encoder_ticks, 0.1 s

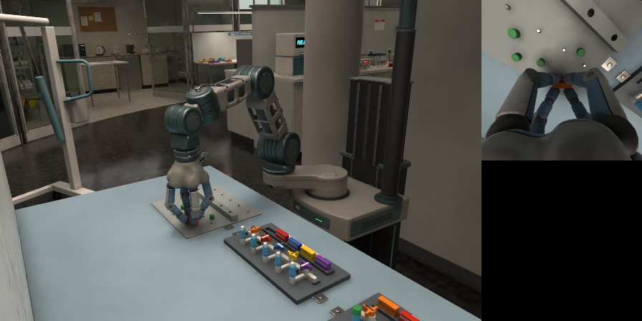R joints 34 -54 22 87 0 71 -63, 587 45 37, 0 0 -100, 13 99 0, 18, tips 0 -18 157, 19 0 157, 0 19 157, -19 0 157. Torso joints 497. Base. Camera 928 916 502, -47 -82 -32, -86 51 -3
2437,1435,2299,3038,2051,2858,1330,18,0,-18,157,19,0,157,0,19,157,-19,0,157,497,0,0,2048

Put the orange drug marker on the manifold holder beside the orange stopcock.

2435,1435,2285,3007,2051,2901,1340,3,0,-11,154,9,0,152,0,9,152,-7,0,152,497,0,0,2048
